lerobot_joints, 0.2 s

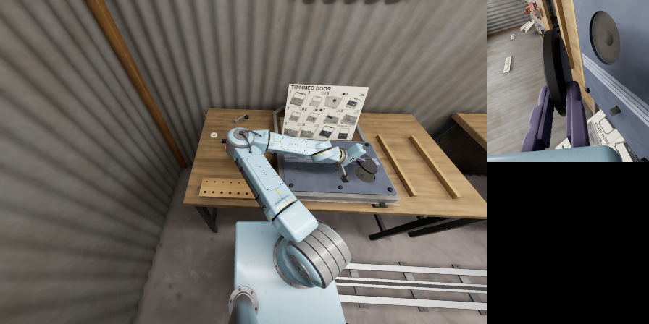R joints -35 89 -81 131 -60 -16 70, 410 -305 172, -3 -94 -35, 0 35 -94, 15. Torso joints 567. Base. Head 0 55. Camera 12 185 744, 57 0 -82, 0 -100 0
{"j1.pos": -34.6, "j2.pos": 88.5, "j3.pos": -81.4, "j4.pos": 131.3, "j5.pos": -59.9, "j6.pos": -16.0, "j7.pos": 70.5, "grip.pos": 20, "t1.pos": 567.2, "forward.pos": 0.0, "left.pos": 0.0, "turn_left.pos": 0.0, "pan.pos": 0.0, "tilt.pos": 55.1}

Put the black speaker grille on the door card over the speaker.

{"j1.pos": -30.0, "j2.pos": 92.5, "j3.pos": -81.6, "j4.pos": 128.5, "j5.pos": -54.7, "j6.pos": -19.0, "j7.pos": 69.3, "grip.pos": 0, "t1.pos": 567.8, "forward.pos": 0.0, "left.pos": 0.0, "turn_left.pos": 0.0, "pan.pos": 0.0, "tilt.pos": 55.0}
